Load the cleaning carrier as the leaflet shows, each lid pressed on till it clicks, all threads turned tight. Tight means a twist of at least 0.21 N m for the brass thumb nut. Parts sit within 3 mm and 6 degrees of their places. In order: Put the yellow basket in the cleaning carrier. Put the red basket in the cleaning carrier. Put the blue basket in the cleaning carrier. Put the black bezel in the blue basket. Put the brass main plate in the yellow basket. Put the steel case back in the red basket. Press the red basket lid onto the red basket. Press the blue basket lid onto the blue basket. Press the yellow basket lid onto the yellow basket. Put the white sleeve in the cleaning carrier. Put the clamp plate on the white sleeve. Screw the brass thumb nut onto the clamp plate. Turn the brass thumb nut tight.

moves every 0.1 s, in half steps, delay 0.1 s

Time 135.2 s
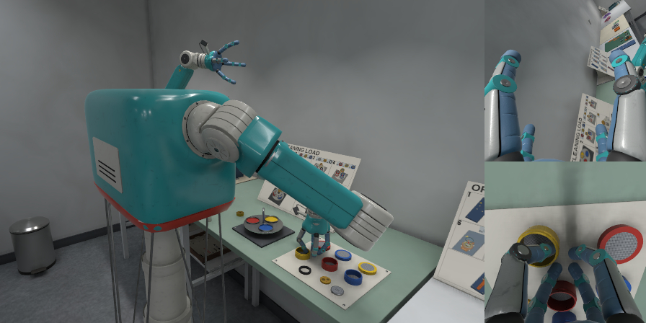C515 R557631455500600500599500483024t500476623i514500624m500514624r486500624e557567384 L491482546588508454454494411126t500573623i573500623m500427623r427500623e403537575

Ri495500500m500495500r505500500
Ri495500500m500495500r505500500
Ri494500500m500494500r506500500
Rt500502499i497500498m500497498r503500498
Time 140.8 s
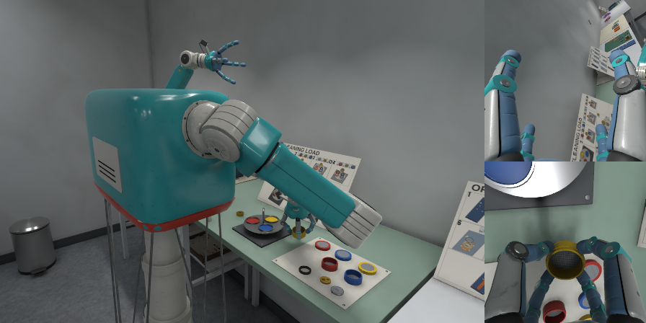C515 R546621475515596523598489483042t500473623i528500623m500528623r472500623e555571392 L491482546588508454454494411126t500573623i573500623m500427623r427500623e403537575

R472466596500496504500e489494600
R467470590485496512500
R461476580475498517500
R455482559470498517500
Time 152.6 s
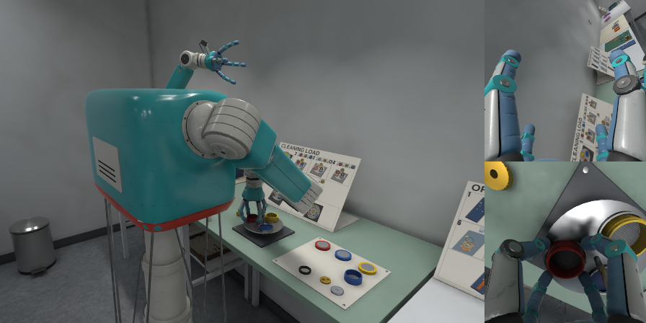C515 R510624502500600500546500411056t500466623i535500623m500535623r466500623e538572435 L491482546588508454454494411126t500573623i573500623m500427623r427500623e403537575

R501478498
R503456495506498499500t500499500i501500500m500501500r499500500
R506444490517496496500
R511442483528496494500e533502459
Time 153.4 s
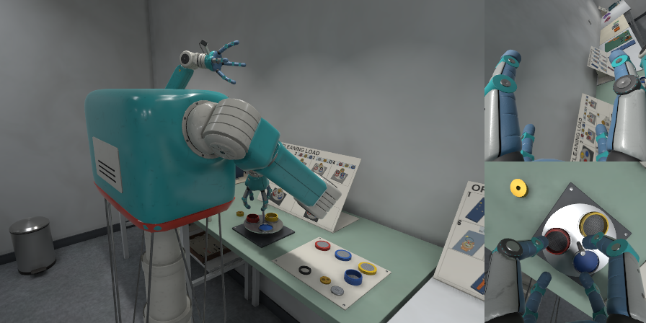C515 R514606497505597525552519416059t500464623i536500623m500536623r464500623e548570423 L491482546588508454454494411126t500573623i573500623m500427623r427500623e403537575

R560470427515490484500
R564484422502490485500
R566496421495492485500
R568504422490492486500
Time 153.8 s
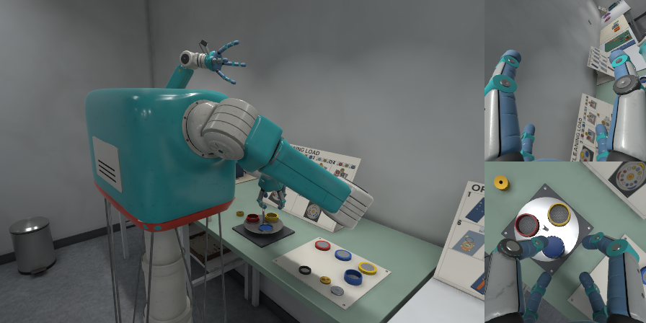C515 R527600482514592538560522423059t500464623i536500623m500536623r464500623e558566402 L491482546588508454454494411126t500573623i573500623m500427623r427500623e403537575

R567512424487492487500
R564516425486492489500
R564522425486492489500
R565526423488492490500
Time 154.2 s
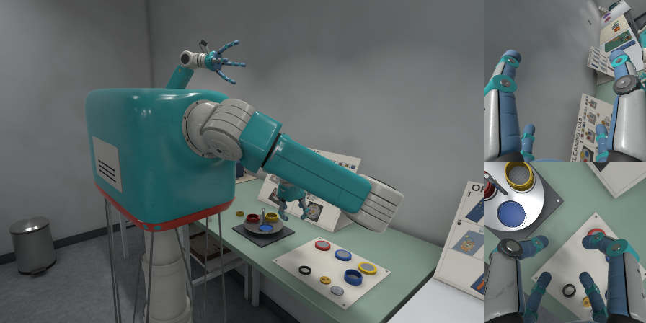C515 R544603462522593529567508426059t500464623i536500623m500536623r464500623e563556379 L491482546588508454454494411126t500573623i573500623m500427623r427500623e403537575

R564530425489492488500
R563530426489492488500
R564534429484492495500
R563536431478490505500
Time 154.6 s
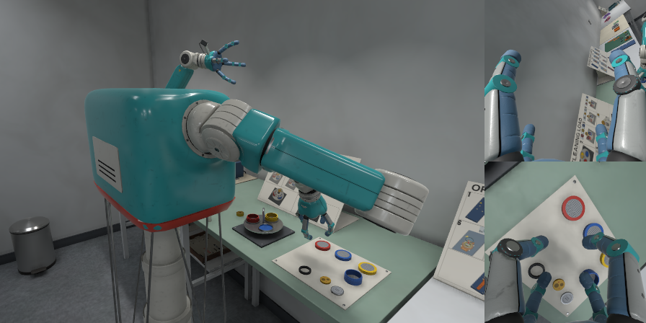C515 R557609448527593523571497430059t500464623i536500623m500536623r464500623e562549366 L491482546588508454454494411126t500573623i573500623m500427623r427500623e403537575

R557536437475490517500
R551534445477492526500
R545530455481492526500
R536526461486492526500
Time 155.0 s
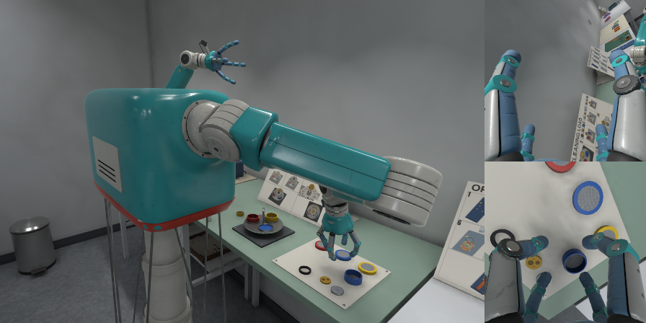C515 R570618433515599508576494436059t500464623i536500623m500536623r464500623e562542360 L491482546588508454454494411126t500573623i573500623m500427623r427500623e403537575

R528524468490496520500
R521522478494498510500
R510512488
hold
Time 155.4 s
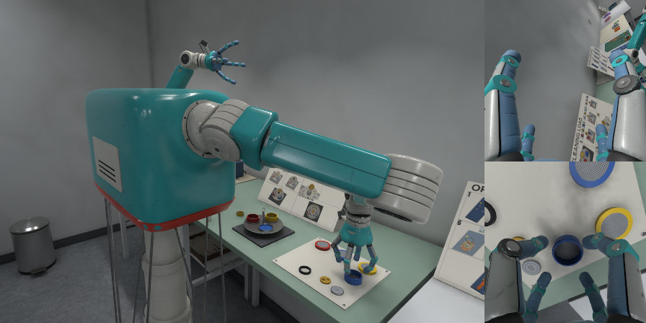C515 R577624425500600500579500439059t500464623i536500623m500536623r464500623e562542360 L491482546588508454454494411126t500573623i573500623m500427623r427500623e403537575

R498498499
hold
hold
R501504498
R502514497
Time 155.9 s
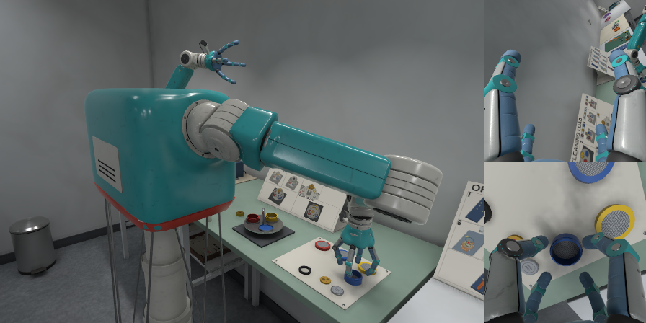C515 R577624425500600500579500439059t500464623i536500623m500536623r464500623e562542360 L491482546588508454454494411126t500573623i573500623m500427623r427500623e403537575

R499520497
R498522499t500504500i497500500m500496500r503500500
R500520500t500505500i496500500m500495500r505500500
R500516500t500505500i496500500m500495500
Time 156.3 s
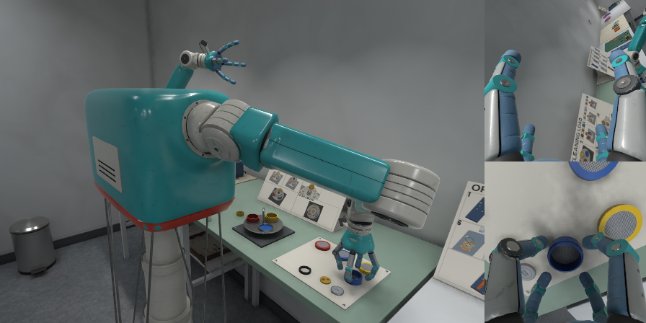C515 R577629425500600500579500439058t500464623i536500623m500536623r464500623e562545361 L491482546588508454454494411126t500573623i573500623m500427623r427500623e403537575

R498508499t500505500i496500500m500495500r505500500
Rt500505500i496500500m500495500r505500500
Rt500505500i496500500m500495500r505500500
Rt500501500i496500500m500499500r505500500
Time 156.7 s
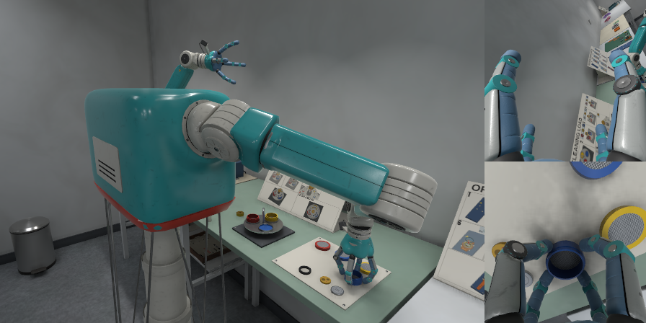C515 R577631425500600500579500439045t500471623i531500623m500530623r470500623e562546362 L491482546588508454454494411126t500573623i573500623m500427623r427500623e403537575

Ri496500501r499500500
Rt500505498i496500499m500494498r505500498
R498496499t500509497i491500497m500487496r511500496
R490488508t500513496i486500495m500482494r517500494
R480476520501500498500i486500495
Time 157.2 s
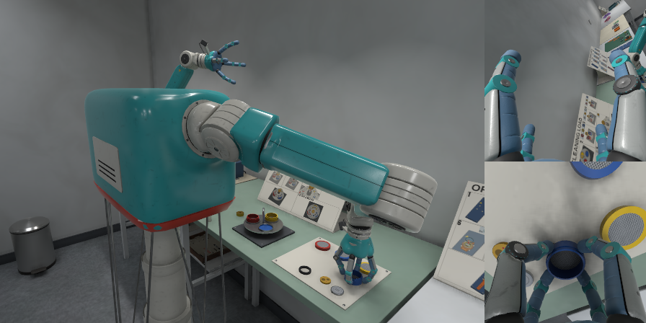C515 R577631425500600500579500439043t500472623i529500623m500529623r471500623e562546362 L491482546588508454454494411126t500573623i573500623m500427623r427500623e403537575

R471472531507500488500t500511496
R462474538512500477500i486500495
R453478544515500472500
R444478552520500472500
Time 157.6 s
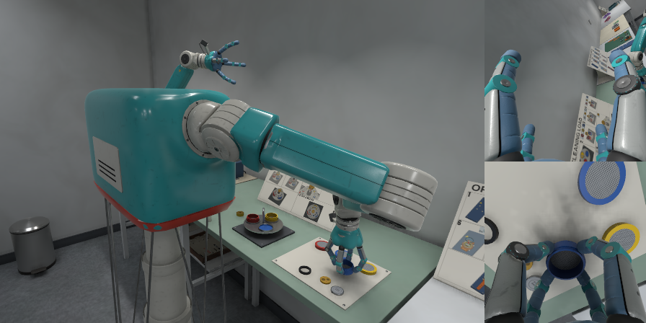C515 R570626433512599506579494439042t500473623i528500623m500529623r472500623e562547362 L491482546588508454454494411126t500573623i573500623m500427623r427500623e403537575

R438476560525500476500
R433476569526500481500
R431478572521498492500
R432478573515498502500
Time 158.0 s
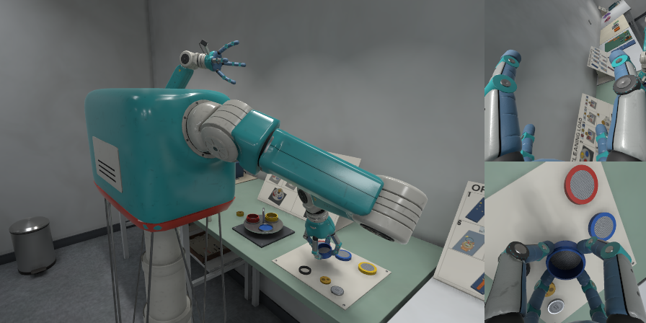C515 R558622446527594522578492438042t500473623i528500623m500529623r472500623e560554366 L491482546588508454454494411126t500573623i573500623m500427623r427500623e403537575

R433480576512498507500
R431482575507496511500
R431482575497496517500
R431484575487498520500
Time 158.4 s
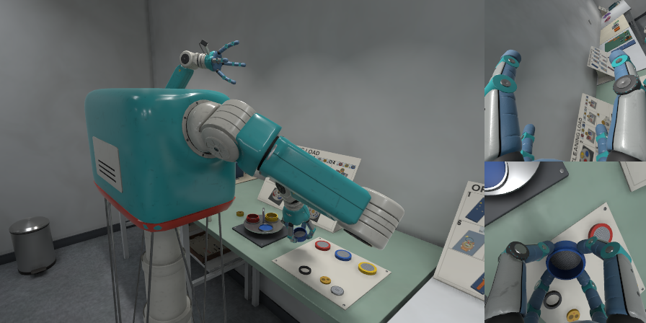C515 R541617465520593530580502440042t500473623i528500623m500529623r472500623e559565385 L491482546588508454454494411126t500573623i573500623m500427623r427500623e403537575

R435486573479498522500
R444488566473498521500
R450492556470500517500
R456496548473500513500
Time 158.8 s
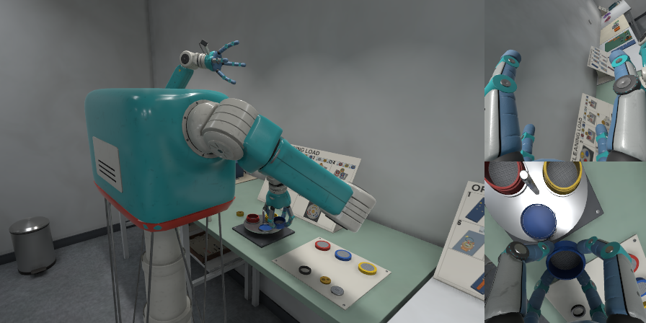C515 R529616479507598516580504440042t500473623i528500623m500529623r472500623e557567405 L491482546589508454454494411126t500573623i573500623m500427623r427500623e403537575

R465500537480500509500
R474502526488500504500
R484502514
hold
